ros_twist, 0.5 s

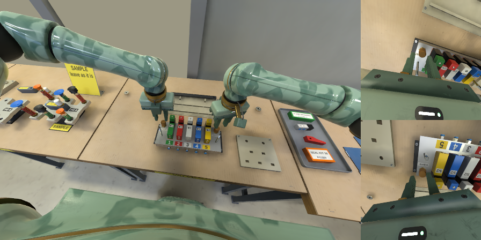R 436 -116 97, 0 0 -100, -34 94 0, 29. L 439 125 96, 0 0 -100, 8 -100 0, 30. Base. Camera 156 9 497, 57 7 -82, 13 -99 0

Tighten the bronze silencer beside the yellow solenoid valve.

right_twist: {linear: {x: 0.002, y: 0.007, z: -0.041}, angular: {x: 0.00, y: 0.01, z: 2.23}}
right_gripper: {position: 0.029}
left_twist: {linear: {x: 0.000, y: -0.007, z: -0.041}, angular: {x: 0.00, y: -0.02, z: 1.85}}
left_gripper: {position: 0.030}
cmd_vel: {linear: {x: 0.000, y: 0.000}, angular: {z: 0.000}}
